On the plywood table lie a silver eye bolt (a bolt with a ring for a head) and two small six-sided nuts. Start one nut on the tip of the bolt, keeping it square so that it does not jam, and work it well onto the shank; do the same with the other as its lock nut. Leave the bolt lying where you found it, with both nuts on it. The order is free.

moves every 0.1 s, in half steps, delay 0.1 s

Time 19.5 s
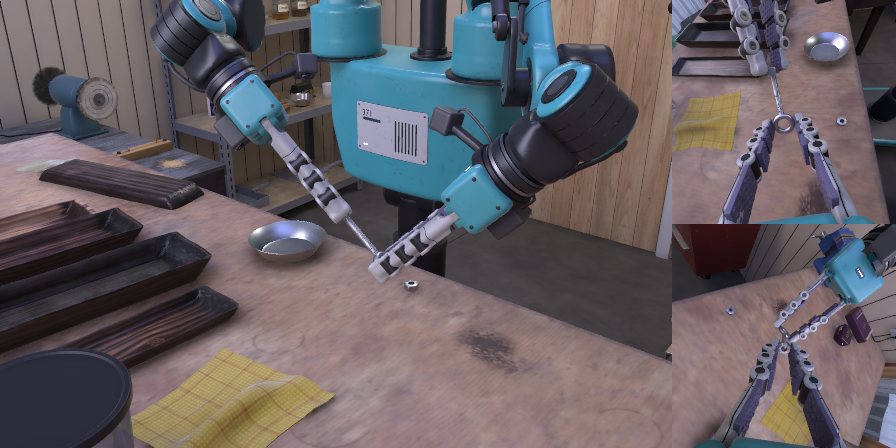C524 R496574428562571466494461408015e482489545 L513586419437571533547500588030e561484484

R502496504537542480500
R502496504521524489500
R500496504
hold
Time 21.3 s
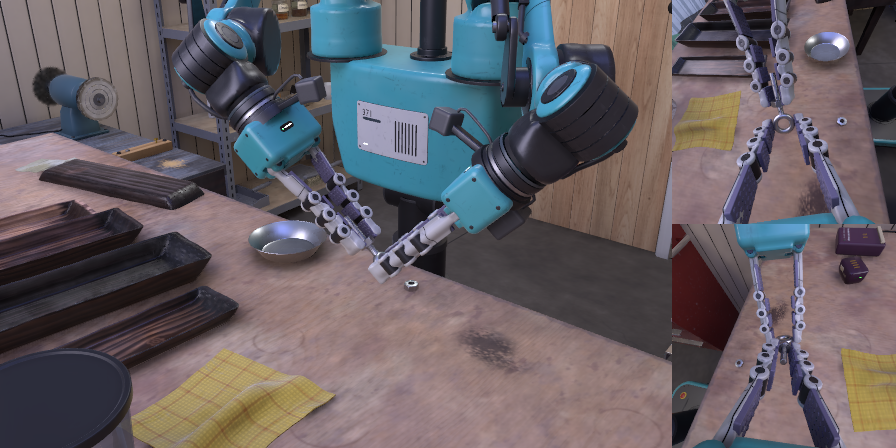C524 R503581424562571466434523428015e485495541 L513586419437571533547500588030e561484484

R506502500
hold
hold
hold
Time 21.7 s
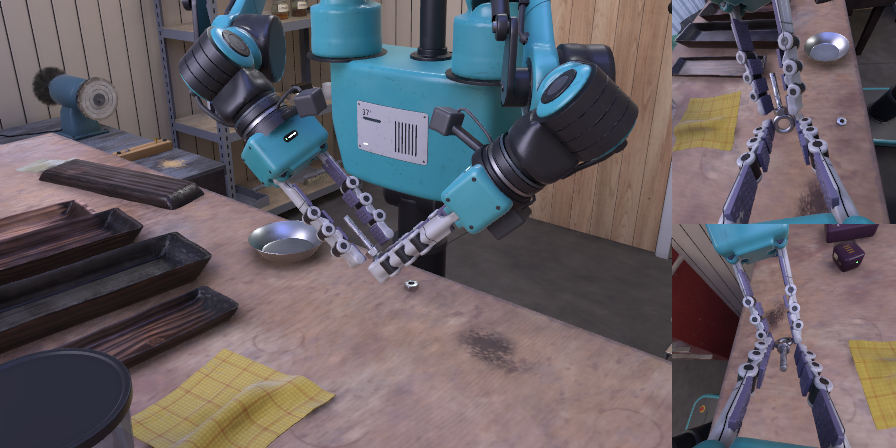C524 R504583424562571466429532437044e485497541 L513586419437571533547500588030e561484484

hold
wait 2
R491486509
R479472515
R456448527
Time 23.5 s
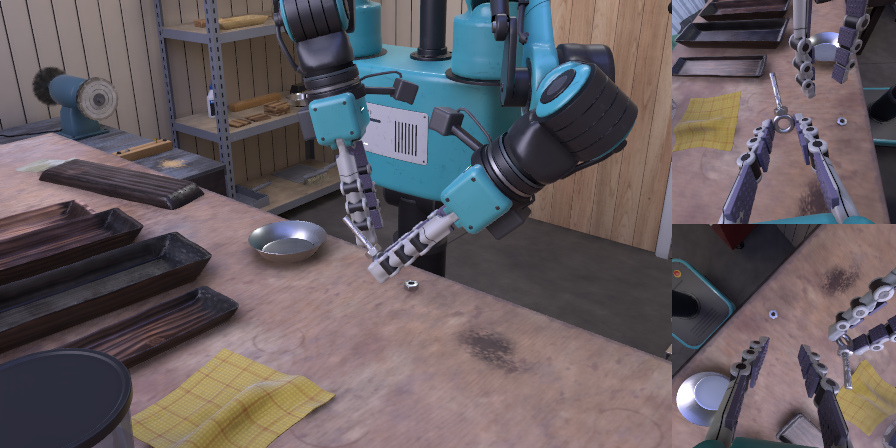C524 R508587443518598491487493401044e499481546 L513586419437571533547500588030e561484484

R571558510512450533500
R542538505509470519500
R520520503
hold
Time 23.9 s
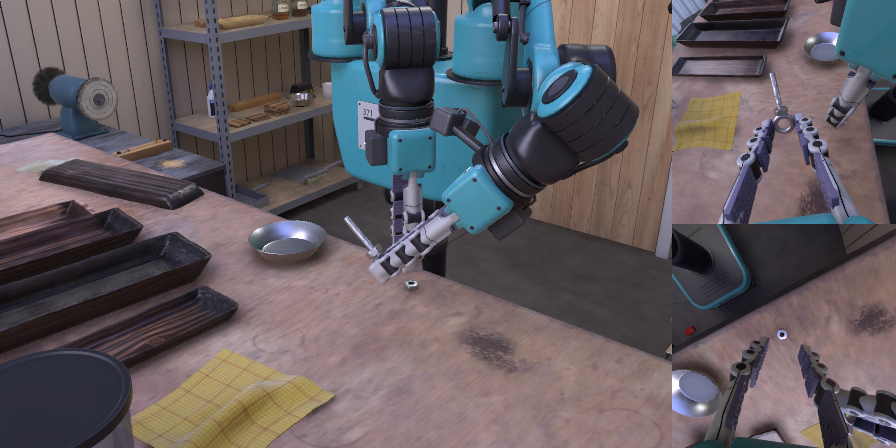C524 R519596445500600500515500401044e510490542 L513586419437571533547500588030e561484484

hold
hold
hold
R502506506498506500500
R502516508498510500484
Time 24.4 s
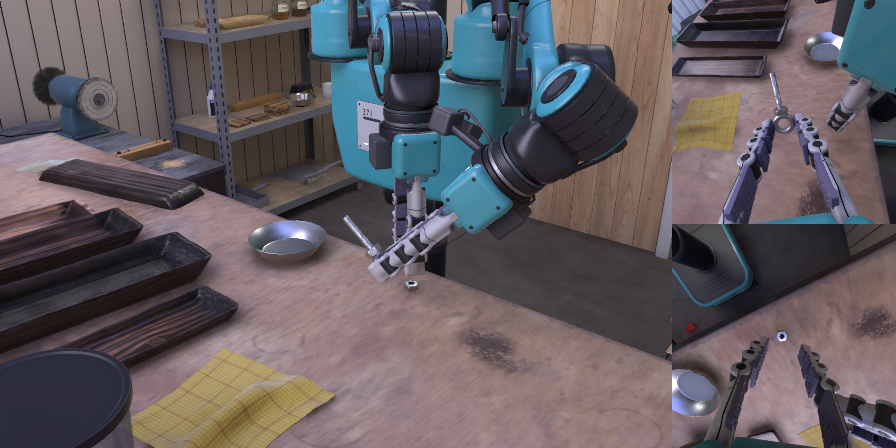C524 R519597444500600501516501401044e511492541 L513586419437571533547500588030e561484484

R505528510498514500500
R505536510498514498500
R504536508
R502530506500506500500
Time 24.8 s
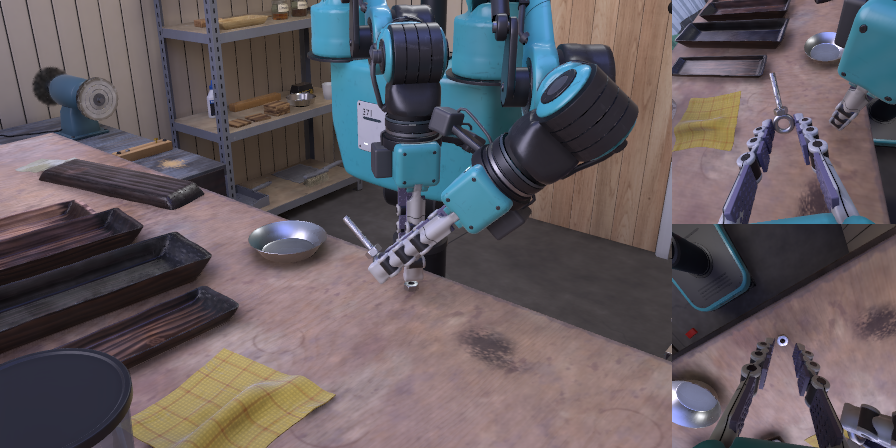C524 R520601445500600500510500401028e511493541 L513586419437571533547500588030e561484484

R500520504
R500512504
hold
hold
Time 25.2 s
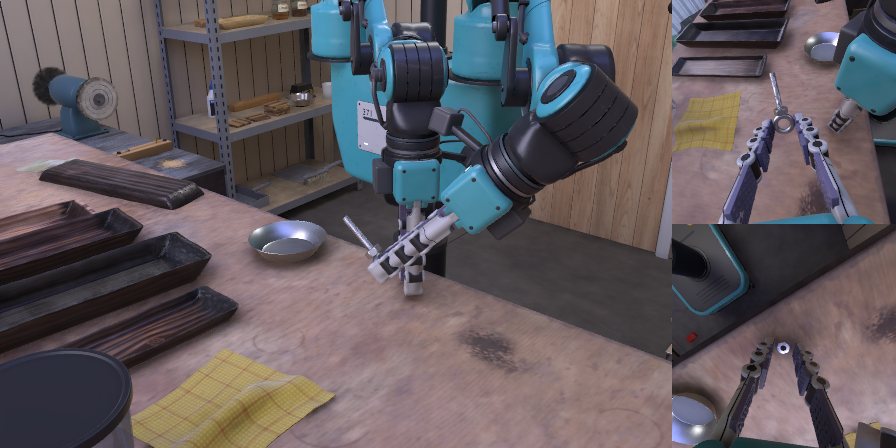C524 R520606446500600500507500400028e511495540 L513586419437571533547500588030e561484484

hold
hold
R500496502500500500472
hold
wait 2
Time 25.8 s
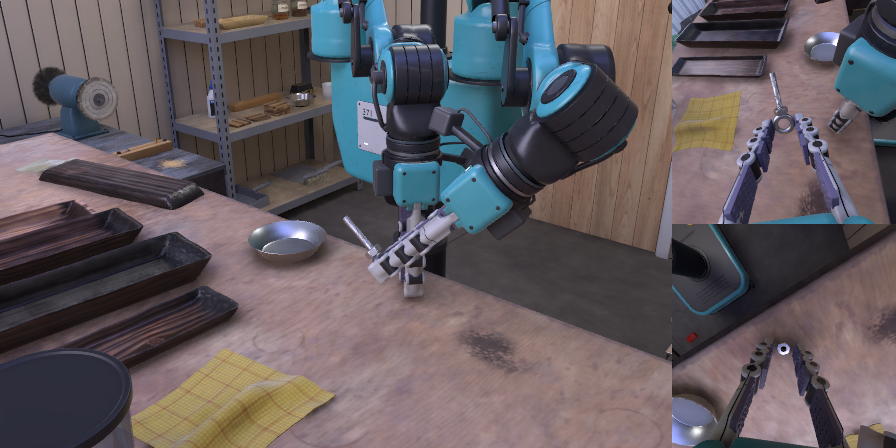C524 R520606446500600500507500400027e511496540 L513586419437571533547500588030e561484484

hold
hold
R500490504
R500480504
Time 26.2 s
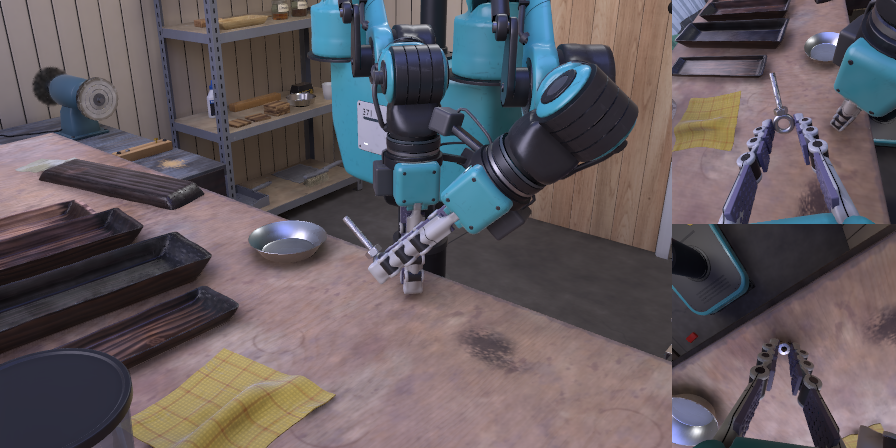C524 R520606446500600500507500400015e511496540 L513586419437571533547500588030e561484484

R490442499496498492500
R471390490489492481500
R447350479480484465500
R422336469469478452500
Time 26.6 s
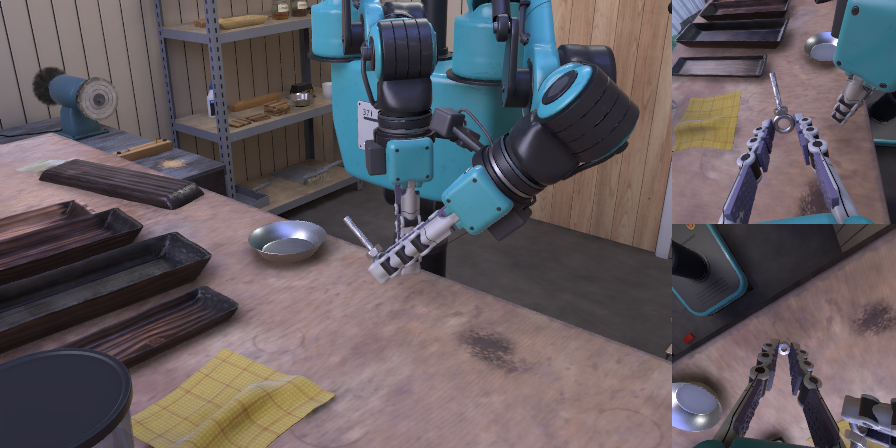C524 R518596444505600497510496401015e510491541 L513586419437570533547500588030e561484484

R407348462460474442500
R399372456454472439500
R399400454452474439500
R401426454450476441500
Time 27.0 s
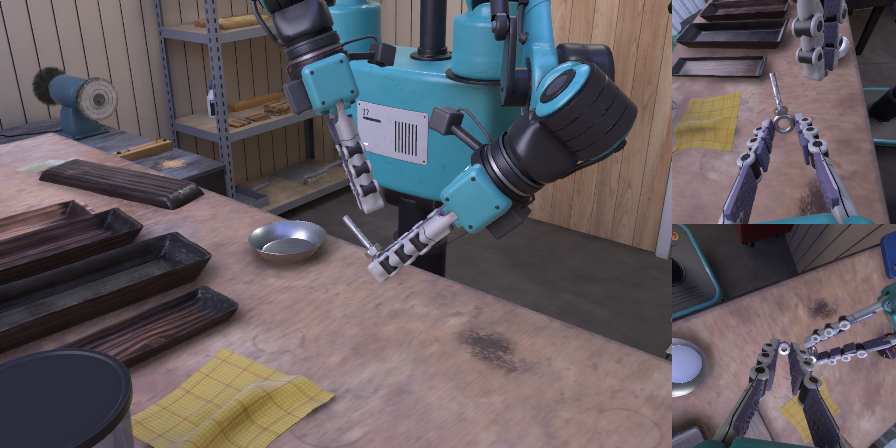C524 R504573438536591481519473406015e496477548 L513586419437571533547500588030e561484484

R421458457455480451500
R452490465466486464500
R484514475479492479500
R505522486
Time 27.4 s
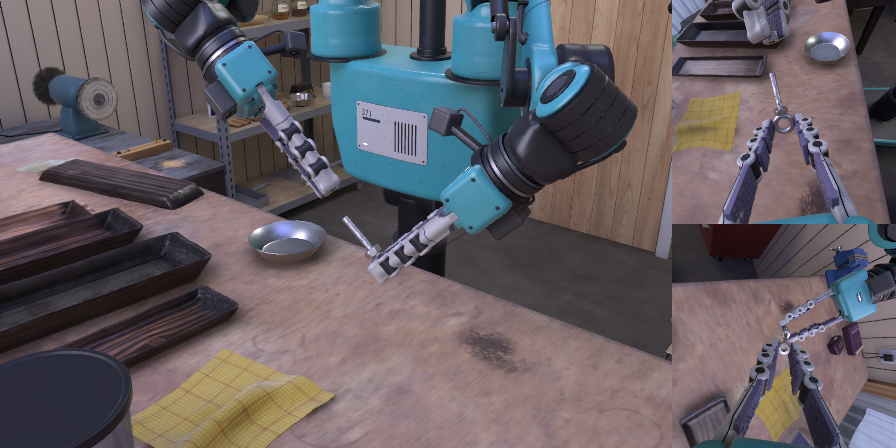C524 R493567431561573468518448417015e482482548 L513586419437571533547500588030e561484484

R513518491
hold
hold
hold
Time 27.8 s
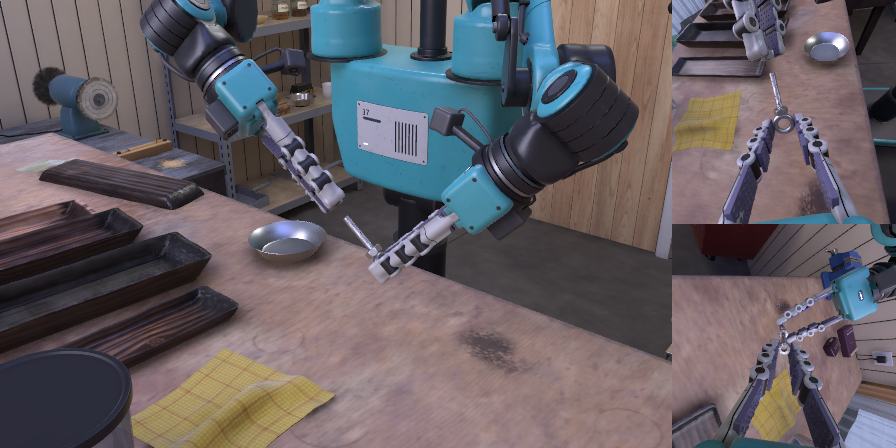C524 R494570429563570466517445418015e481487546 L513586419437570533547500588030e561484484

hold
R500496504
R500498504
R502500502
R504506500
R508508498500500498500
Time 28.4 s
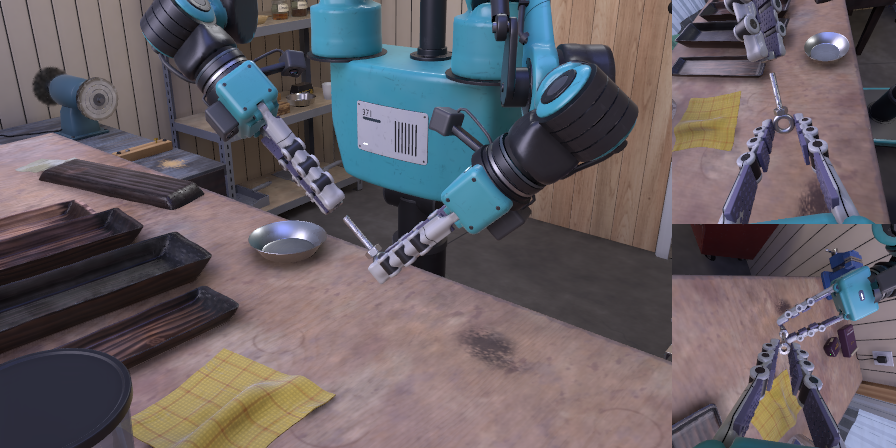C524 R494571429563570466517445418015e481487546 L513586419437571533547500588030e561484484

R510508497
R508506500
R506504500
hold
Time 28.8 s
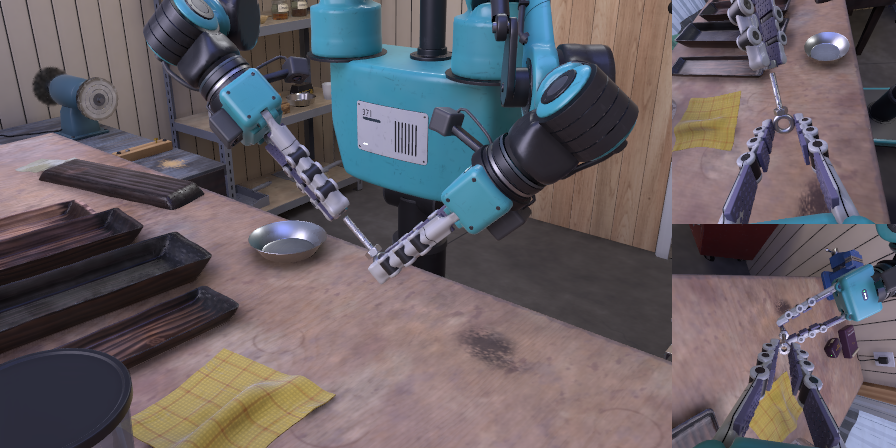C524 R495573428563570466517445418015e481489545 L513586419437571533547500588030e561484484

hold
R502498502
R502498502500502500500
R502498502510512495500
R502498504521524489500
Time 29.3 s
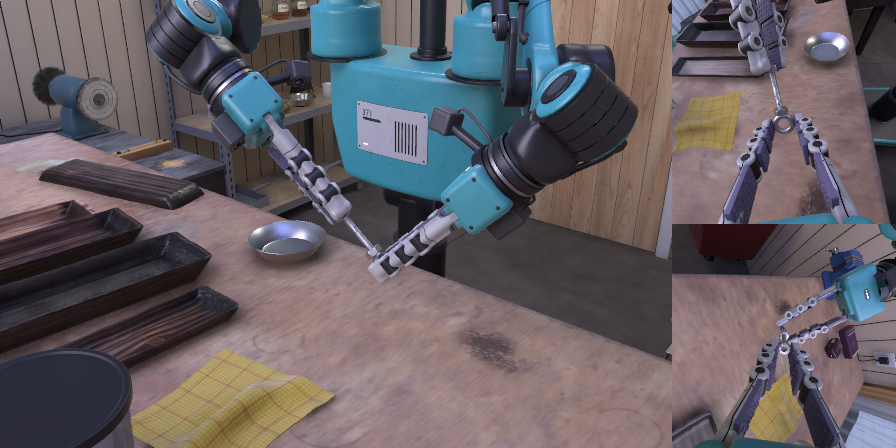C524 R496573428563570466517445418015e482489545 L513586419437571533547500588030e561484484

R502498502535538482500
R502498502543548475500
R502498502548554473500
R502498502550556473500
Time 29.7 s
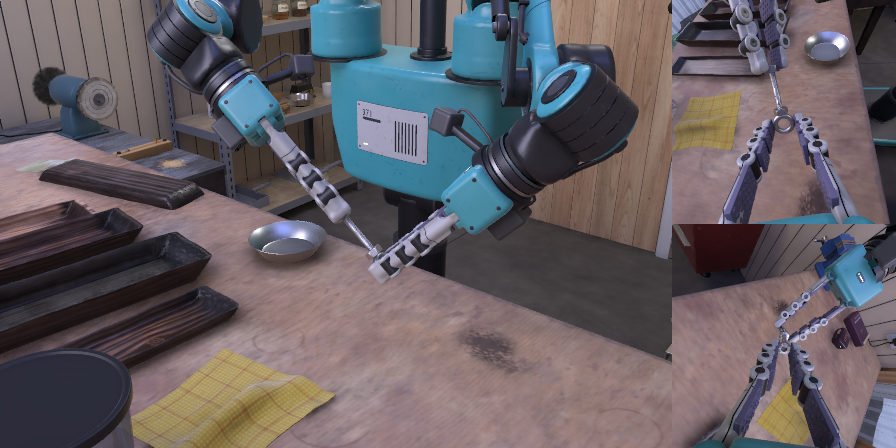C524 R496573428563570466498458409015e482489545 L513586419437571533547500589030e561484484

R502498502539542480500
hold
hold
hold
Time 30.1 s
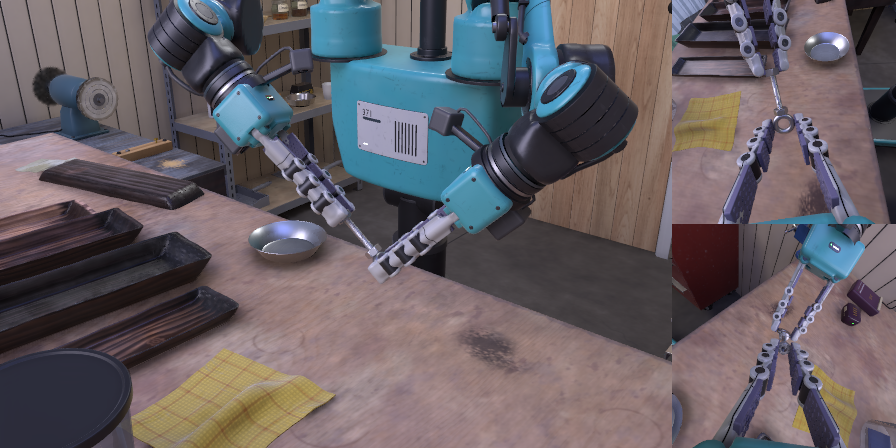C524 R496574428563570466471481406015e482490544 L513586419437571533547500588030e561484484

hold
hold
R502498502502504498500
R504500502506508496500
R508506498515518491500
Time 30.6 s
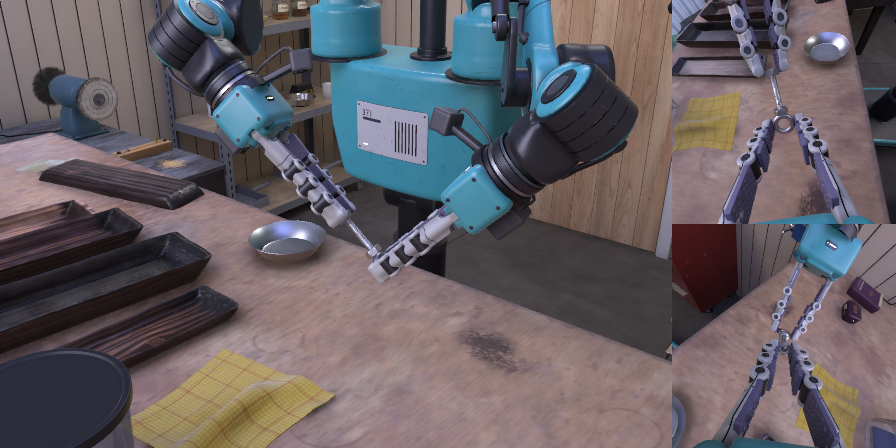C524 R497574428563570466469483407015e482490544 L513586419437571533547500588030e561484484

R512510495525528486500
R516514493531536482500
R518516493535540482500
R520516493537542480500
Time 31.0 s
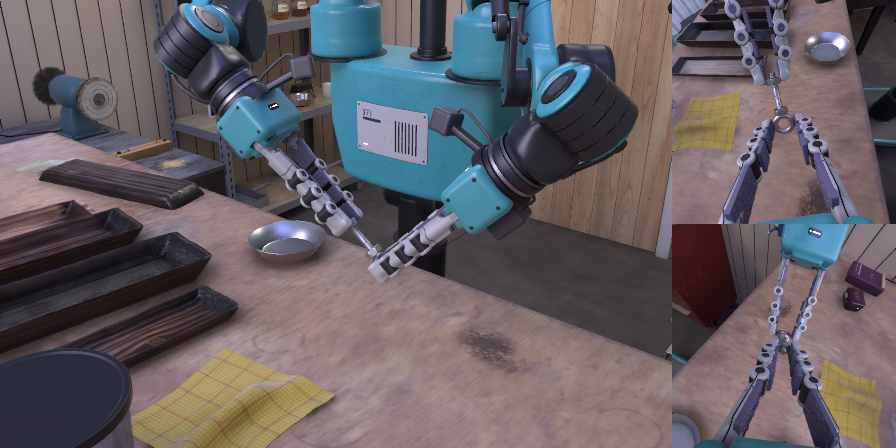C524 R498576427563570466454498411015e482492543 L513586419437571533547500588030e561484484

R520516493537542480500
R518516493537540480500
R516516495533538482500
R512512497527530486500
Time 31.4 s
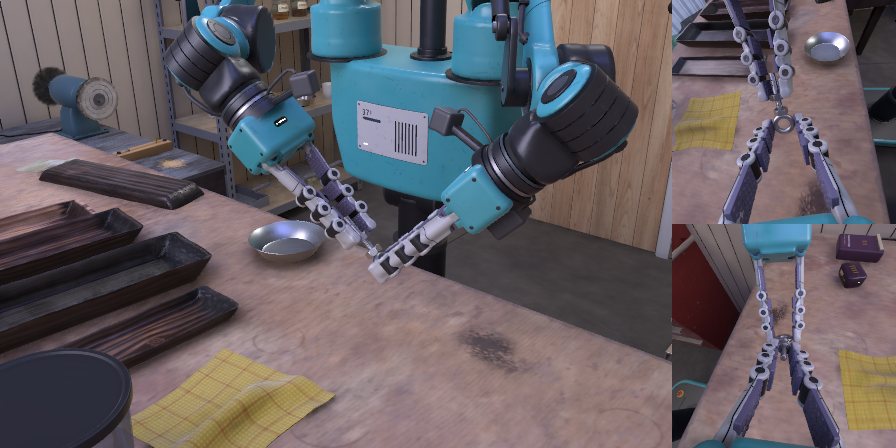C524 R502579425563570466436522426015e484494542 L513586419437571533547500588030e561484484

R510506499519522491529
R506502500
hold
hold
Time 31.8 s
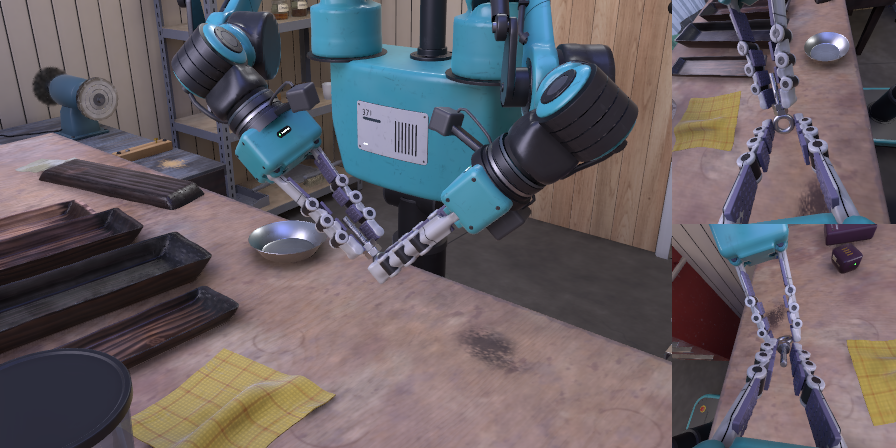C524 R503581424563570466430533437028e484496541 L513586419437571533547500588030e561484484

R500496504
hold
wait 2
R491486509
R479474513
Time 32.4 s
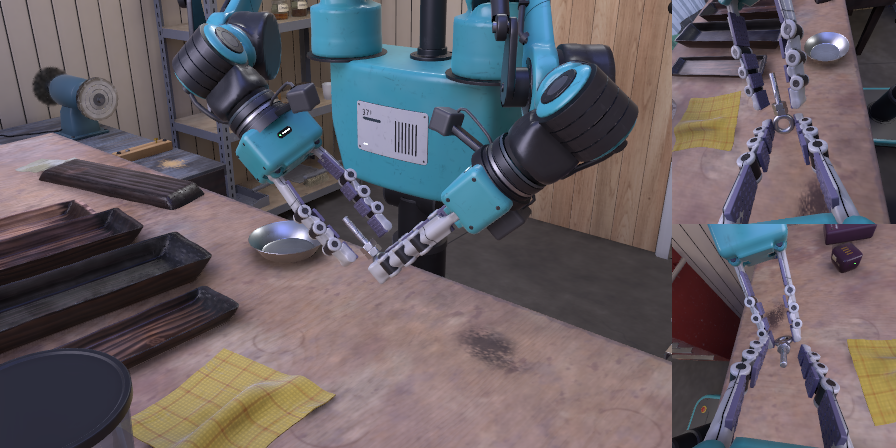C524 R503581424563570466430533437044e485496541 L513586419437571533547500588030e561484484

R456448527
R436426538 L498498500498500498500
R426416543 L493504490493506488500
R430420540 L489512477487512477500
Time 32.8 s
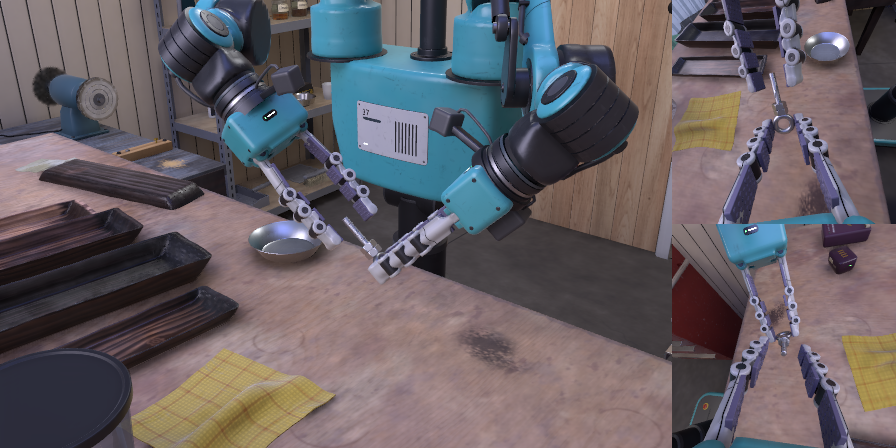C524 R498575427563570466429533437044e482491544 L513586419437571533547500588030e561484484

R450442529 L479524459478522461500
R471466518 L472534444467528450500
L468542434458532442500
R498492504 L466546430452534441500
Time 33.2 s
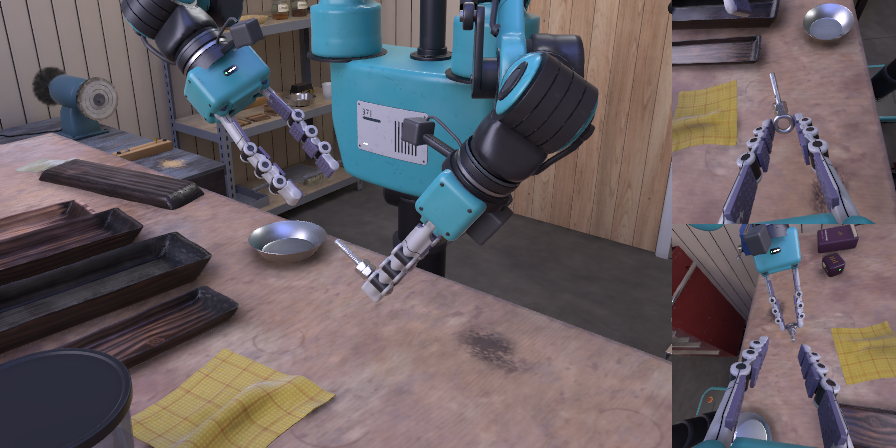C524 R488565432563570466429533437044e479483548 L510590413453583531555500583030e555486483

L468550436452532443500
L470552444455530451500
L480548461466522466500
L489538479479514481500
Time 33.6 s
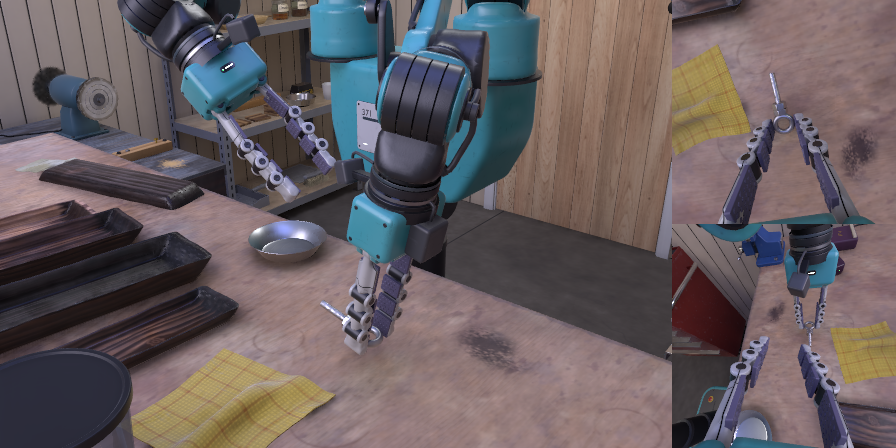C524 R488565432563570466430533437044e479483549 L505599402486598514569500572030e543491484

L498526492489506491500
L500516500
L500508502
L498502502500500500516
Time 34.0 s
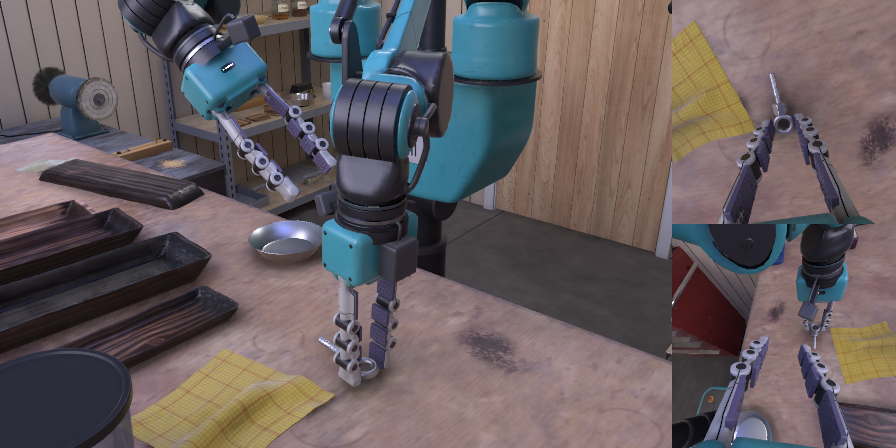C524 R488565432563570466430533437044e479483549 L504605399495600505573500568030e539494484

hold
hold
L500496504
hold
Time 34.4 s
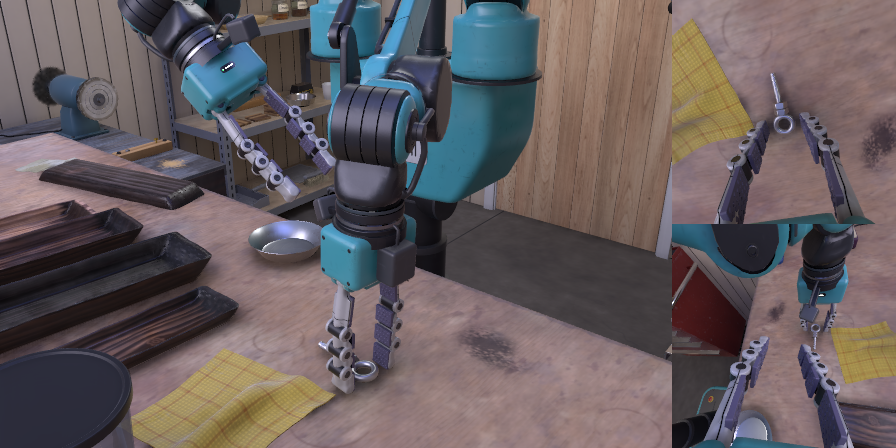C524 R488565432563570466430533437044e479483549 L503606399496600505574500568046e539495484

hold
L500482502
L500460502
L500422502
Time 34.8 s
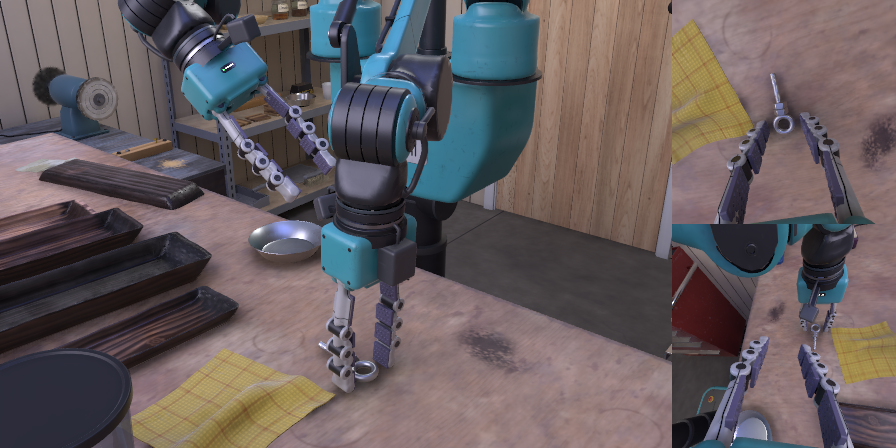C524 R488565432563570466430533437044e479483549 L504605399496600505573500568046e539495484

L500392502
L500384504
L500396504
L500430504
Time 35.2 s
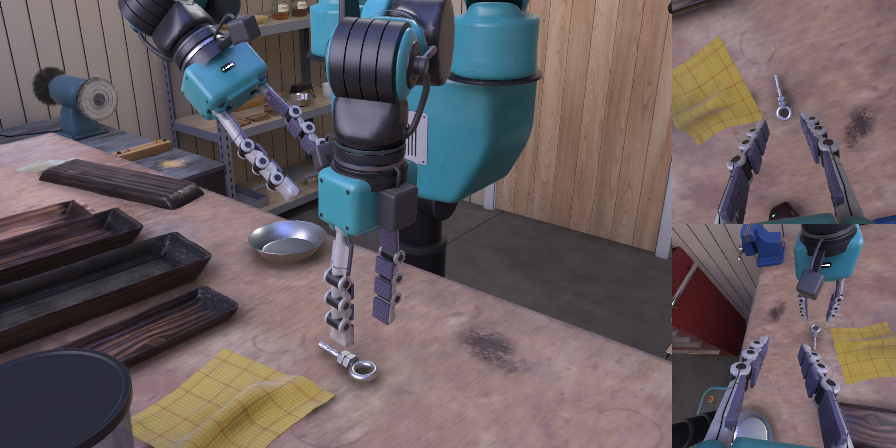C524 R488565432563570466430533437044e479483549 L504589399496600505573500568046e540487487

hold
L500484502
hold
hold
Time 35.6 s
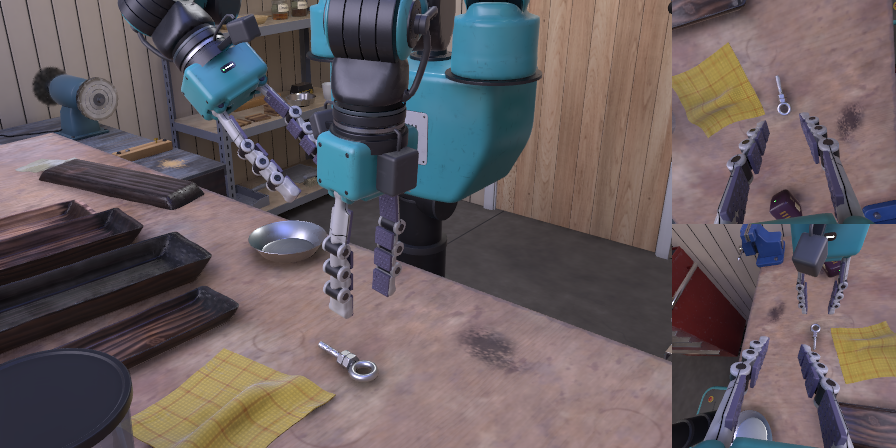C524 R488565432563570466430533437044e479483549 L504583399496600505573500568046e541483489

hold
hold
hold
hold
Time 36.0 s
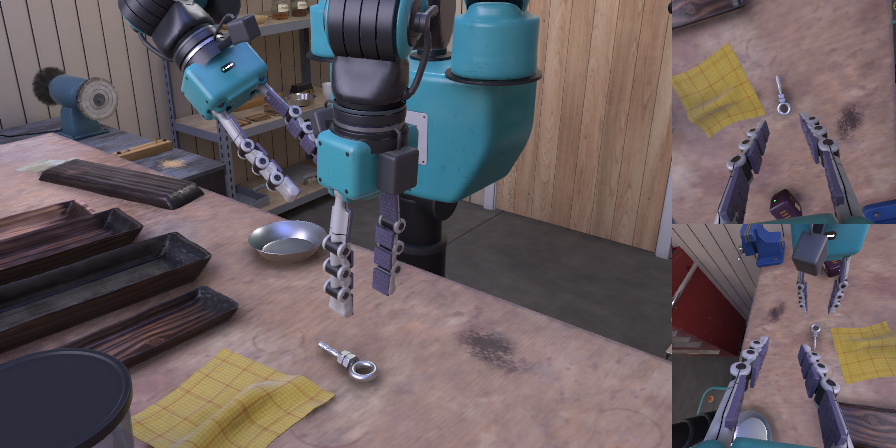C524 R488565432563570466430533437044e479483549 L504583399495600505573500568046e541482489

hold
hold
hold
hold
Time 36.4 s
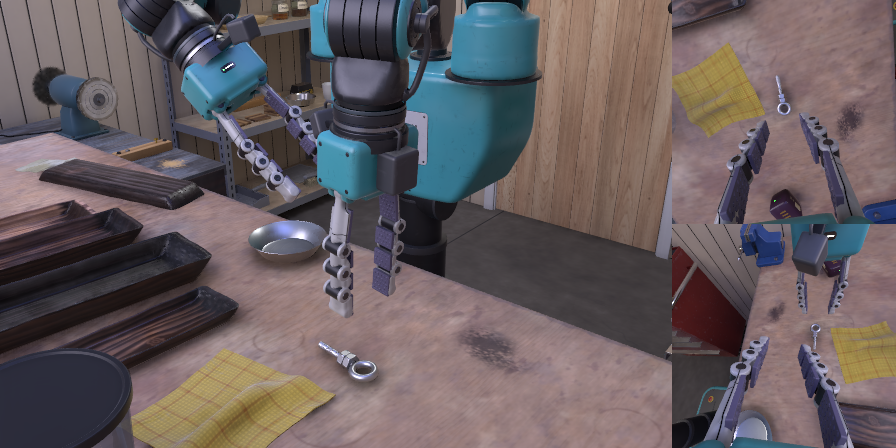C524 R488565432563570466430533437044e479483549 L504583399495600505573500568046e541482489

done
